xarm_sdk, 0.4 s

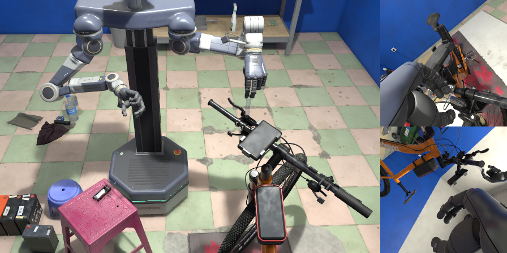R 405 -17 981, 100 -9 1, 9 100 0, 31, tips 15 23 124, 24 70 126, 7 70 125, -10 40 66, -21 39 59. L 504 437 1162, 4 0 -100, -100 0 -4, 26, tips 14 -26 124, 23 -67 125, 6 -67 125, -10 -40 66, -21 -39 60. Camera 1557 160 1933, -75 5 -66, 5 100 2
right.set_servo_cartesian([404.6, -16.7, 981.4, 25.6, 89.4, 20.4])
right.set_gripper_position(276)
right.move_thumb(14.7, 23.4, 124.0)
right.move_index(23.5, 69.6, 125.7)
right.move_middle(6.5, 69.5, 125.1)
right.move_ring(-9.7, 40.0, 65.8)
right.move_little(-21.0, 38.9, 59.4)
left.set_servo_cartesian([503.7, 437.1, 1161.9, -177.7, 0.0, -89.8])
left.set_gripper_position(233)
left.move_thumb(14.4, -25.9, 124.4)
left.move_index(23.3, -67.4, 125.4)
left.move_middle(6.0, -67.1, 125.0)
left.move_ring(-9.8, -40.0, 65.8)
left.move_little(-21.4, -38.8, 59.5)

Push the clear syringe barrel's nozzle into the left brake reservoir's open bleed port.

right.set_servo_cartesian([406.8, -14.8, 981.3, 12.2, 89.6, 7.0])
right.set_gripper_position(281)
right.move_thumb(14.6, 22.7, 124.5)
right.move_index(23.5, 69.5, 125.7)
right.move_middle(6.5, 69.6, 125.1)
right.move_ring(-9.7, 40.4, 65.6)
right.move_little(-21.6, 39.0, 58.9)
left.set_servo_cartesian([507.1, 438.4, 1158.4, -178.2, -0.1, -89.9])
left.set_gripper_position(249)
left.move_thumb(14.5, -25.3, 124.4)
left.move_index(23.3, -68.2, 125.9)
left.move_middle(6.1, -69.9, 126.7)
left.move_ring(-9.9, -39.9, 65.8)
left.move_little(-20.8, -38.9, 58.9)
